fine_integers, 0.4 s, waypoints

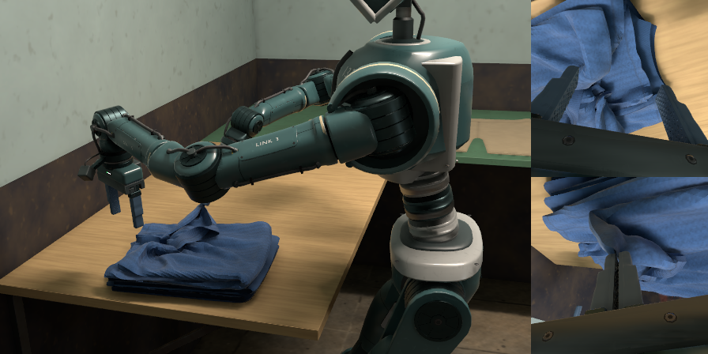R 475 -107 931, 41 41 -81, -91 18 -37, 2. L 592 71 957, 0 -10 -99, 83 -56 6, 81. Base. Camera -12 1281 1489, 22 -92 -33, -97 -23 -3
47475,-10672,93131,-16946,18672,326,183,59225,7074,95736,26970,14219,-761,8111,0,0,0

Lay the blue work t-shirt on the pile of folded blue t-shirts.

49557,-10810,93020,-17737,19111,473,175,59377,7273,95599,26275,15550,-883,8111,-31,13,-1
